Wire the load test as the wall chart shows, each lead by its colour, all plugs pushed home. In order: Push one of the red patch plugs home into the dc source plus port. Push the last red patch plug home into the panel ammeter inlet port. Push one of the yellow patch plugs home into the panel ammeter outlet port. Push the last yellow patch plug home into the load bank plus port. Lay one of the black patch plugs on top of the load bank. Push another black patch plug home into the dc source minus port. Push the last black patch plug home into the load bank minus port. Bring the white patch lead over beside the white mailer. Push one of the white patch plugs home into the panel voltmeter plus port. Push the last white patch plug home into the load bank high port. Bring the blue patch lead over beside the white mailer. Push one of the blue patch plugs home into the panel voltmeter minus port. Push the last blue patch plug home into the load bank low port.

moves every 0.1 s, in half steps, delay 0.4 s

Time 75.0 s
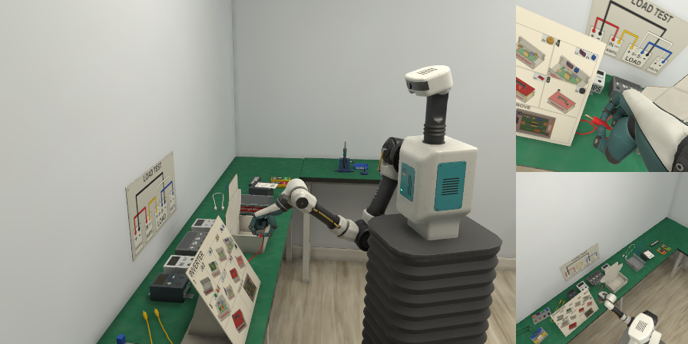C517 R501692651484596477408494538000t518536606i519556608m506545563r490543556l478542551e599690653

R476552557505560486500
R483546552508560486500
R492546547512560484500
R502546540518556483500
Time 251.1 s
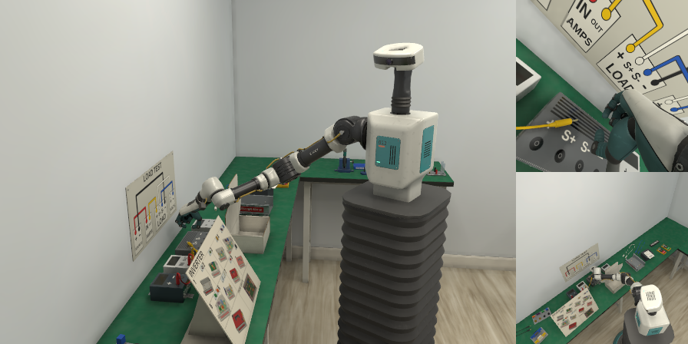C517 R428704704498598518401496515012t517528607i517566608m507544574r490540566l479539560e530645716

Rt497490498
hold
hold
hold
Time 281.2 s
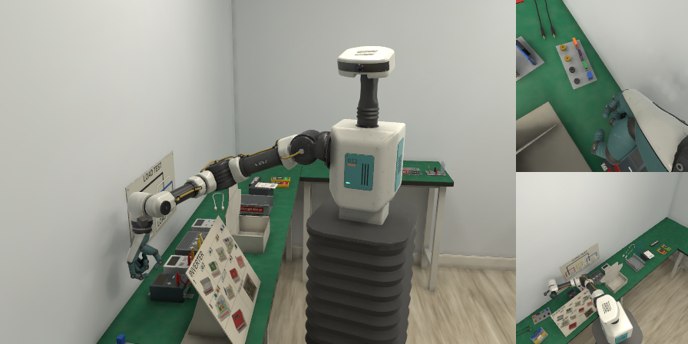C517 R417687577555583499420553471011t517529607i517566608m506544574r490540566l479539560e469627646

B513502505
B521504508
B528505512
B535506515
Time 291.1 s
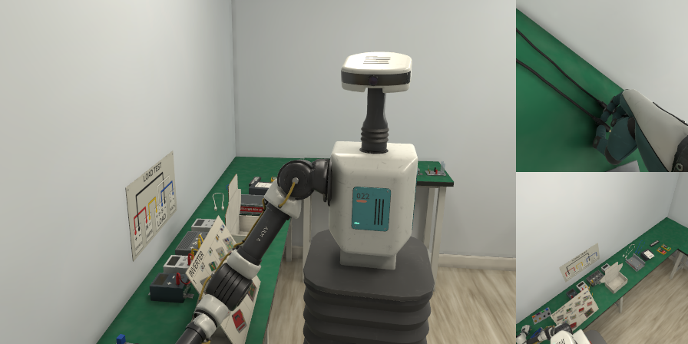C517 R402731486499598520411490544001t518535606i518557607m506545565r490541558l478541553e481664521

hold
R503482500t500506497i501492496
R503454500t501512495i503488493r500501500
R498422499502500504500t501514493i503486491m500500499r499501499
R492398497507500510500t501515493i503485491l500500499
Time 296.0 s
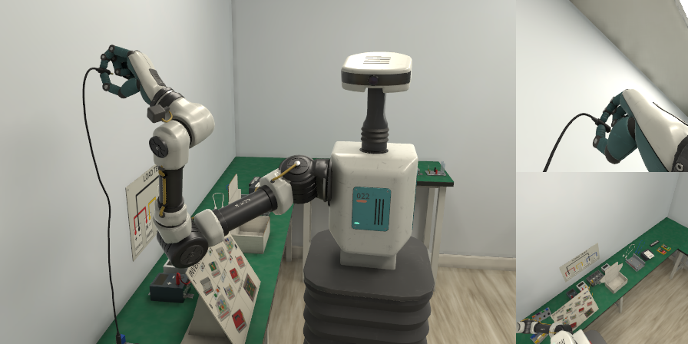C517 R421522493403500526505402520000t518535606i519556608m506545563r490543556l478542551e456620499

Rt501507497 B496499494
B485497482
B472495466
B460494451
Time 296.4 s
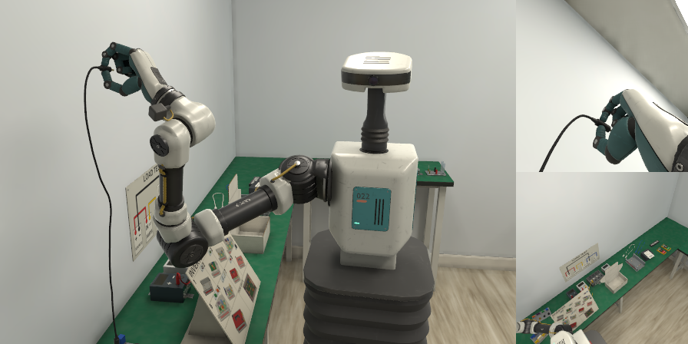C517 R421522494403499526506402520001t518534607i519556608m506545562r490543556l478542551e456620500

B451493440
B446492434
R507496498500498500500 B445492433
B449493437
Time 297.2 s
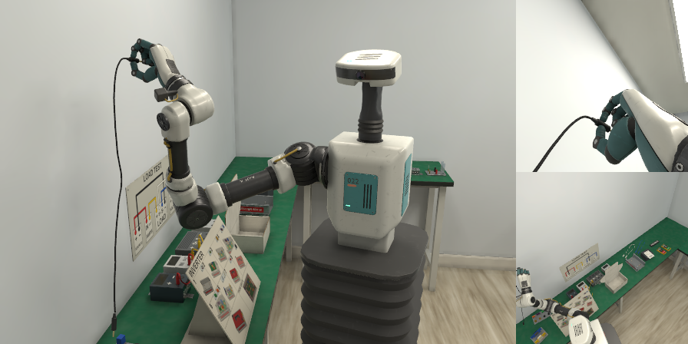C517 R422522562412499548511402518001t518534607i520556607m506545562r490543556l478542551e457620557

B495497493
B491494486
B483489476
B476485466
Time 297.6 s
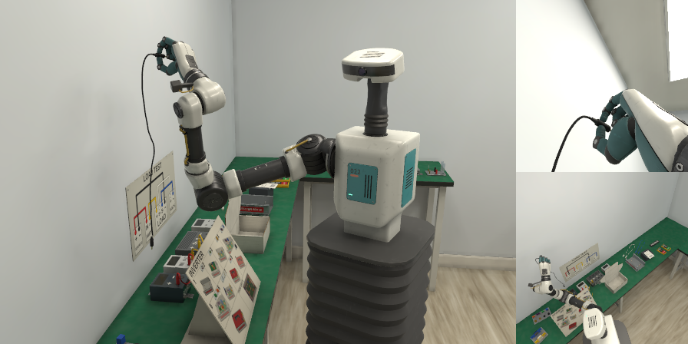C517 R430521596419499559513402517001t518534607i520556607m507545562r490543556l478542551e464621586

B470482458
B465480452
Ri501493495 B463479450
B462478448
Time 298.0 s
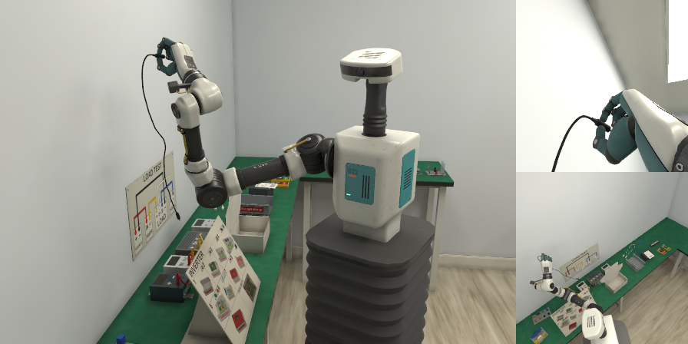C517 R429522602422499563513402515001t518534607i520556607m507545562r490543556l478542551e465620598

B463478448
B466480452
B469482456
B475485464
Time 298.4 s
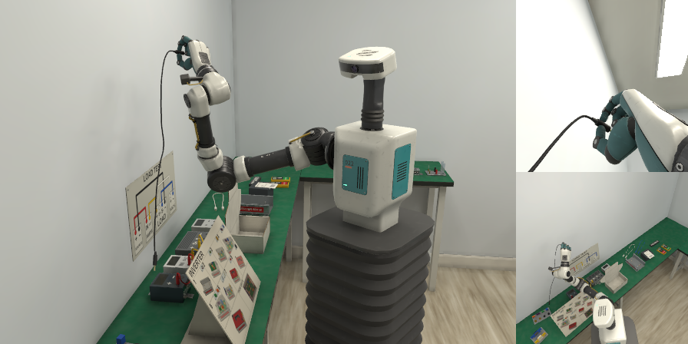C517 R439522645432499573516402514001t518534607i520556607m506545562r490543556l478542551e472620630

B480488472
B488493483
B495497493
hold
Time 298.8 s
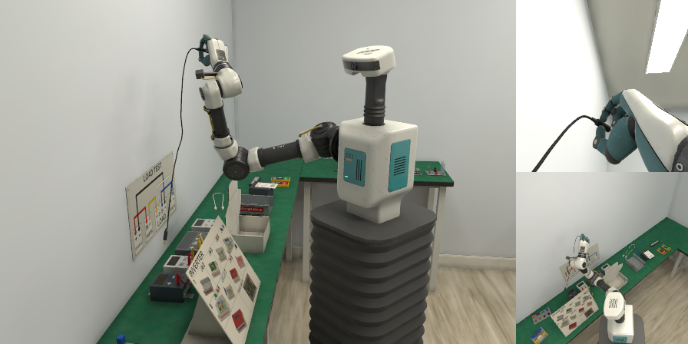C517 R451522677442499581517402512001t518534607i520556607m507545562r490543556l478542551e483620662

hold
hold
hold
hold
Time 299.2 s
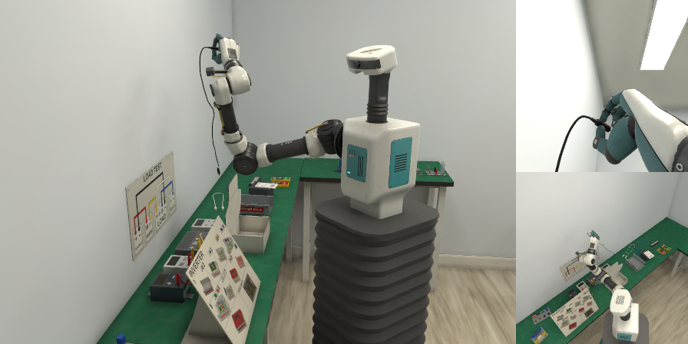C517 R461522696448499585518402510001t518534607i520556607m506545562r490543556l478542551e489620673

hold
hold
hold
hold
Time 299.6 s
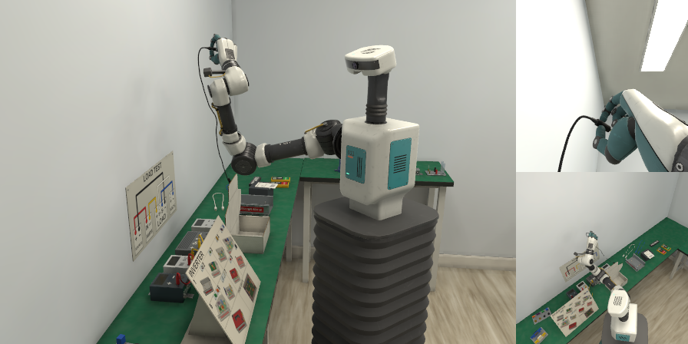C517 R459522693448499585518402510001t518534607i520556607m506545562r490543556l478542551e489620674

hold
hold
hold
hold
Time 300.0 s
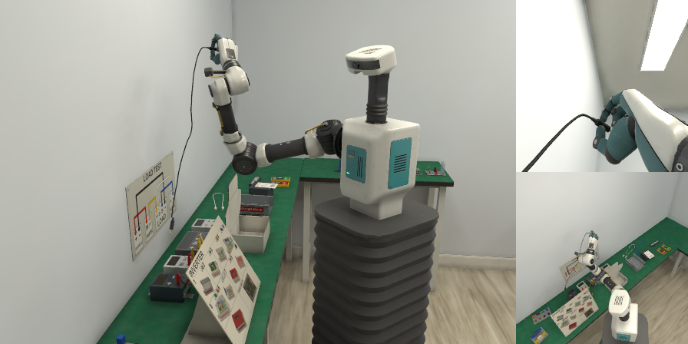C517 R460522694448499585518402510001t518534607i520556607m507545562r490543556l478542551e489620674

Rt502508497i500493496
hold
hold
hold
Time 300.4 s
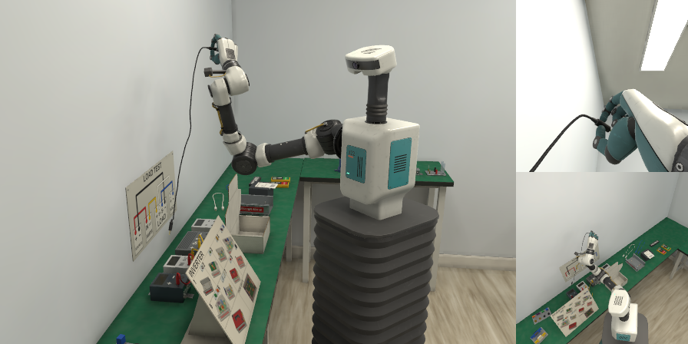C517 R459522694448499585518402510001t518534607i520556607m507545562r490543556l478542551e489620674

hold
hold
hold
hold
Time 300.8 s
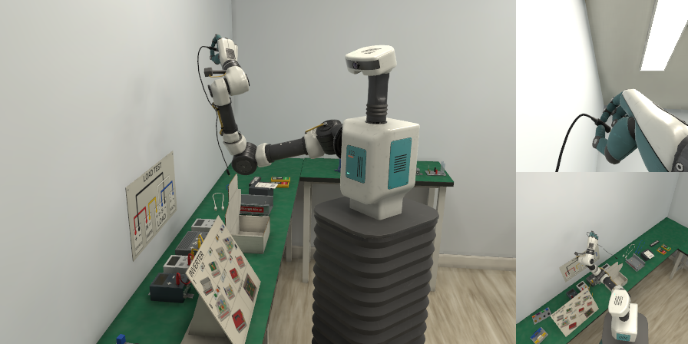C517 R459522694448499585518402510001t519535607i519556608m507545562r490543556l478542551e489620674

hold
hold
hold
hold
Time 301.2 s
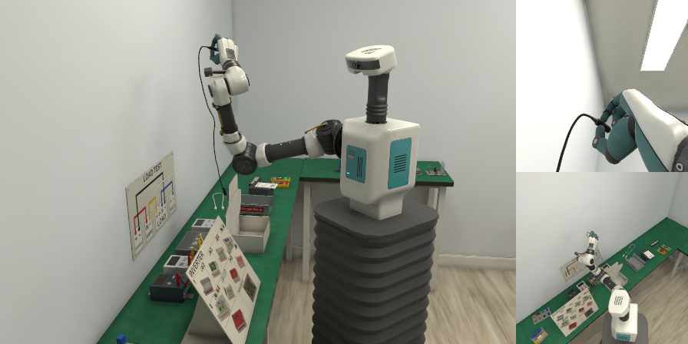C517 R459522694448499585518402510001t519535607i519556608m507545562r490543556l478542551e489620674

hold
hold
hold
hold
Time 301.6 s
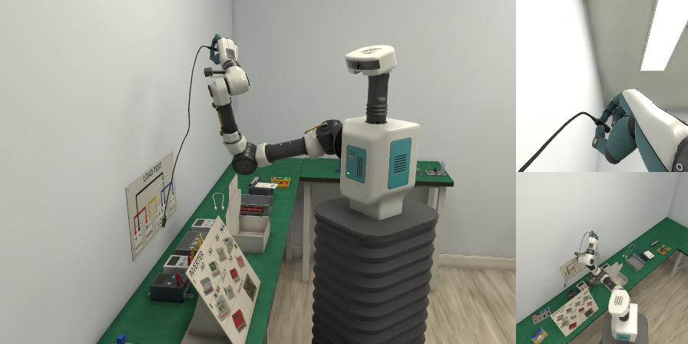C517 R459522694448499585518402510001t519535607i519556608m507545562r490543556l478542551e489620674

hold
hold
hold
hold
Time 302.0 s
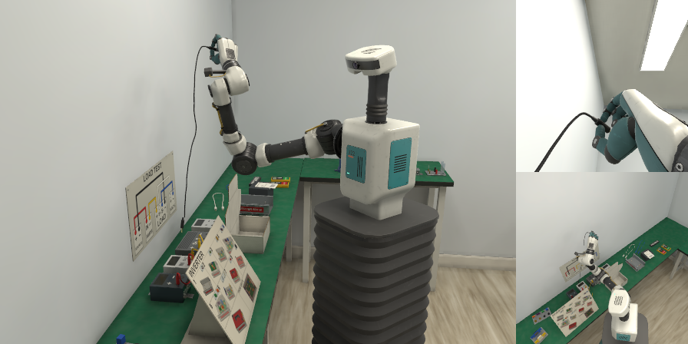C517 R459522694448499585518402510001t519535607i519556608m507545562r490543556l478542551e489620674

hold
Rt500507496
hold
hold
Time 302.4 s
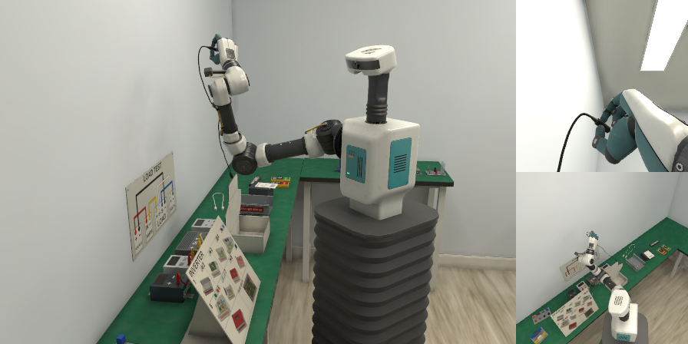C517 R459522694448499585518402510001t519535607i519556608m507545562r490543556l478542551e489620674

hold
hold
hold
hold
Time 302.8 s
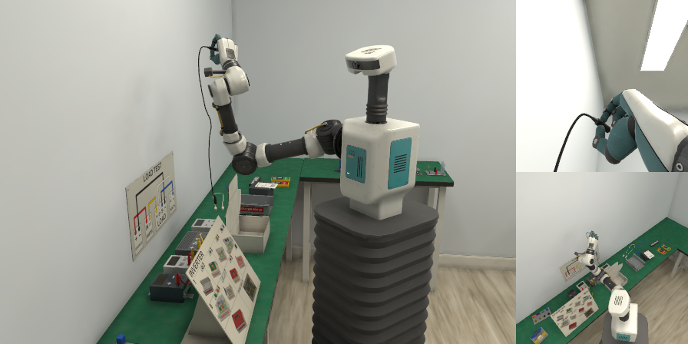C517 R459522694448499585518402510001t518535606i519556608m507545562r490543556l478542551e489620674

hold
hold
hold
hold
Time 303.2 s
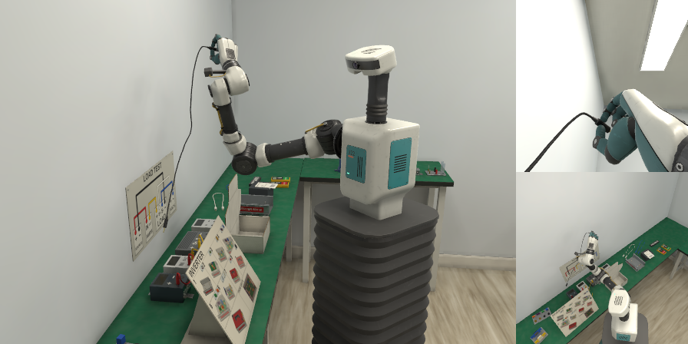C517 R459522694448499585518402510001t518535606i519556608m507545562r490543556l478542551e489620674

hold
hold
hold
hold
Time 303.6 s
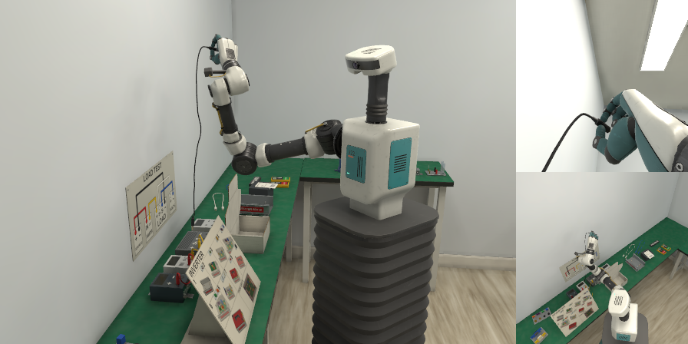C517 R459522694448499585518402510001t518535606i519556608m507545562r490543556l478542551e489620674

hold
hold
hold
hold
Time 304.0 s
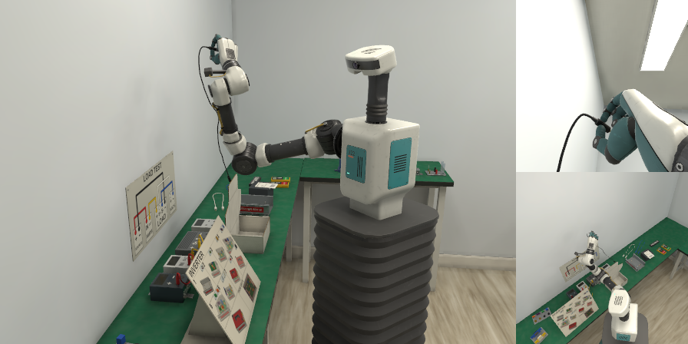C517 R459522694448499585518402510001t518535606i519556608m507545562r490543556l478542551e489620674

hold
hold
hold
hold
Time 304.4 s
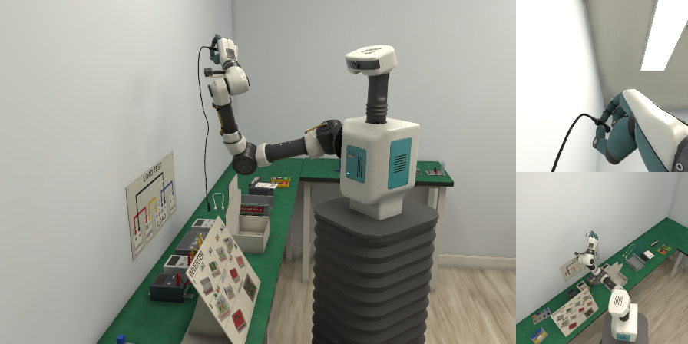C517 R459522694448499585518402510001t518535606i519556608m507545562r490543556l478542551e489620674

hold
hold
hold
hold
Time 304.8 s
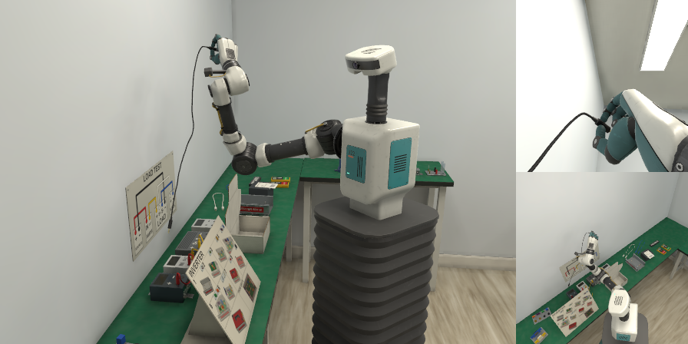C517 R459522694448499585518402510001t518535606i519556608m507545562r490543556l478542551e489620674

hold
hold
hold
hold
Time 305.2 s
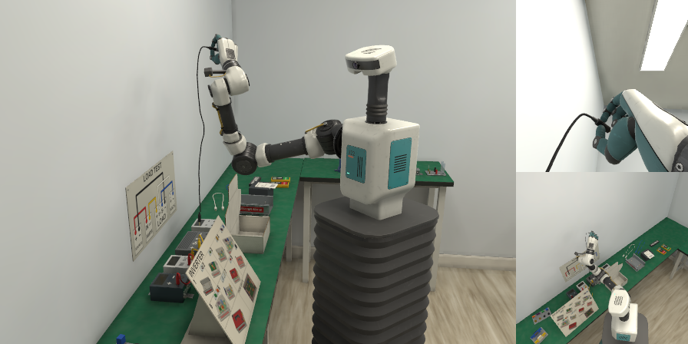C517 R459522694448499585518402510001t518535606i519556608m507545562r490543556l478542551e489620674

hold
hold
hold
hold
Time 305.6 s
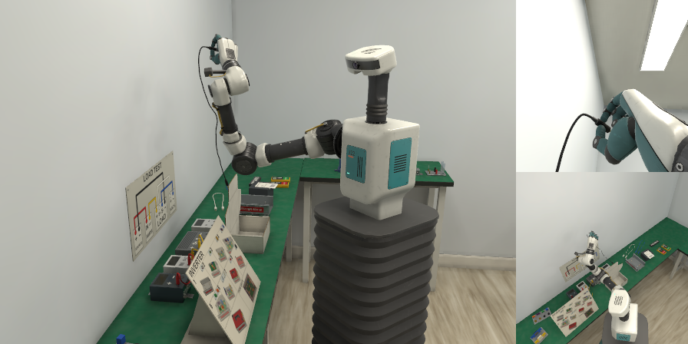C517 R459522694448499585518402510001t518535606i519556608m507545562r490543556l478542551e489620674

hold
Rt499507497
hold
hold
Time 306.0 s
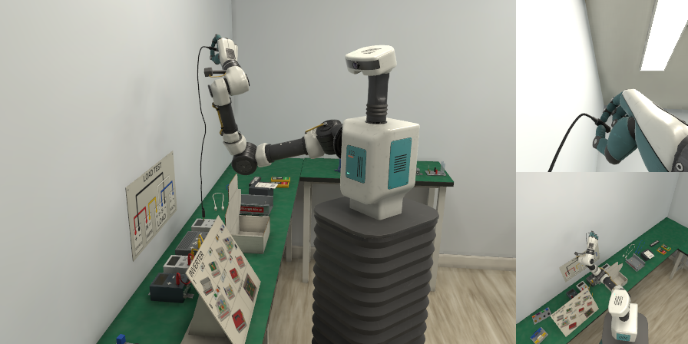C517 R459522694448499585518402510001t518535606i519556608m507545562r490543556l478542551e489620674

hold
hold
hold
hold
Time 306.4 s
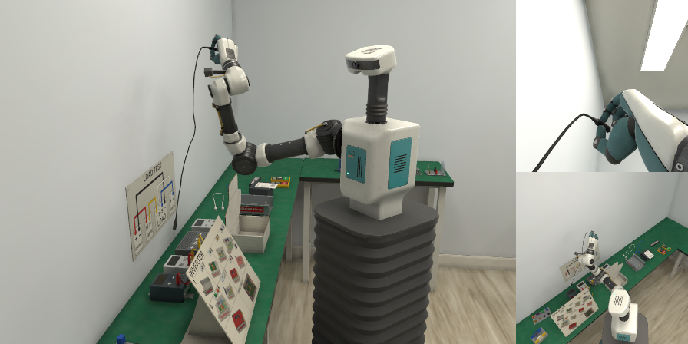C517 R459522694448499585518402510000t517535606i519556608m507545562r490543556l478542551e489620674

hold
hold
hold
hold
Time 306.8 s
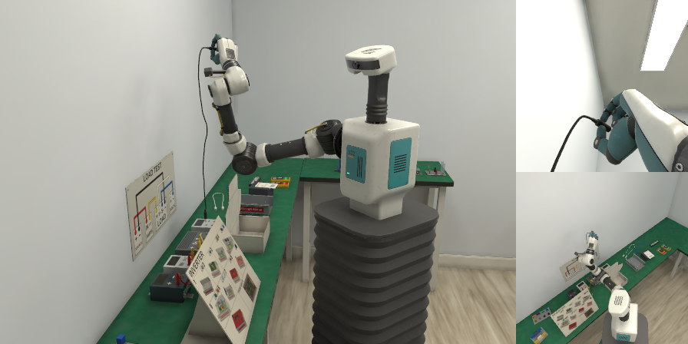C517 R459522694448499585518402510000t517535606i519556608m507545562r490543556l478542551e489620674

hold
hold
hold
hold
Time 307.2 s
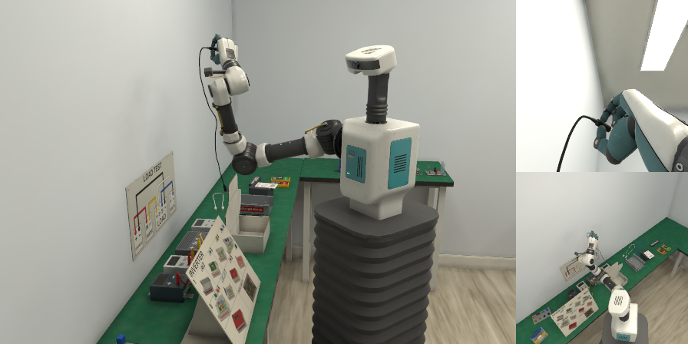C517 R459522694448499585518402510000t517535606i519556608m506545562r490543556l478542551e489620674

hold
hold
hold
hold
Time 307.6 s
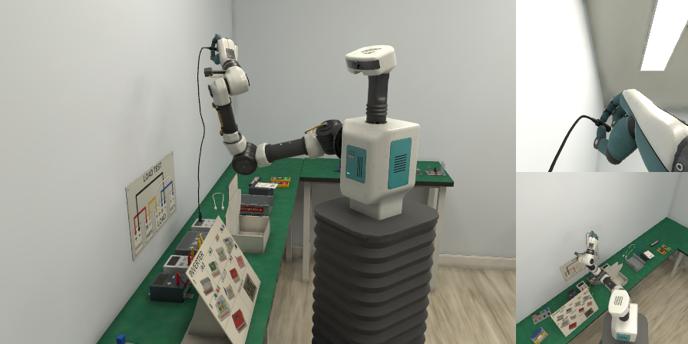C517 R459522694448499585518402510000t517535606i519556608m507545562r490543556l478542551e489620674

hold
hold
hold
hold
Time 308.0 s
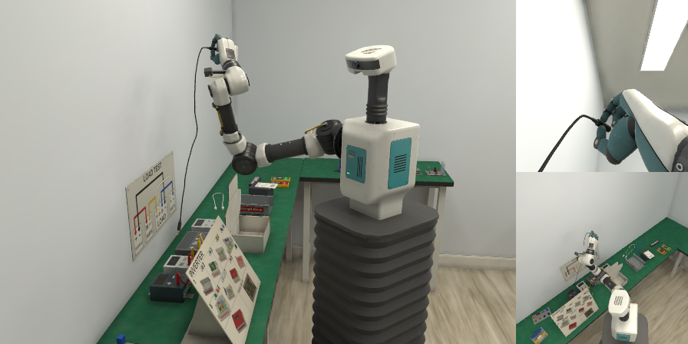C517 R459522694448499585518402510000t517535606i519556608m507545562r490543556l478542551e489620674

hold
hold
hold
hold
